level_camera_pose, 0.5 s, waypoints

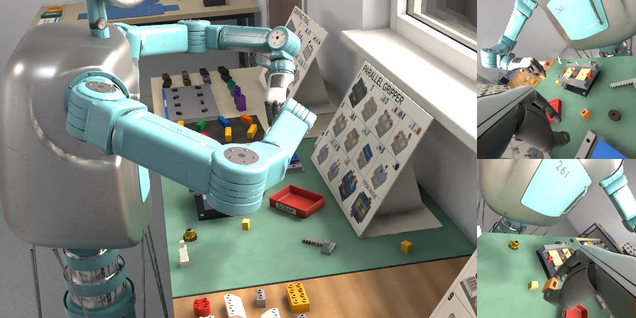R -5 669 1261, -3 100 2, -64 -3 77, 8, tips 15 31 124, 15 63 125, 7 45 62. L 53 640 1545, 0 100 0, 20 0 98, 10, tips 15 -29 124, 15 -65 125, 7 -44 74. Base. Camera 773, -3 42 91, 100 6 0
R499667565497600502436497577008t500500500i500500500m500500500 L513660636500600500520500598010t500500500i500500500m500500500 B500500500

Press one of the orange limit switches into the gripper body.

R497666582499600503469497595000t501514496i502486495m500500501 L513660636500600500520500598011t500501500i500500501
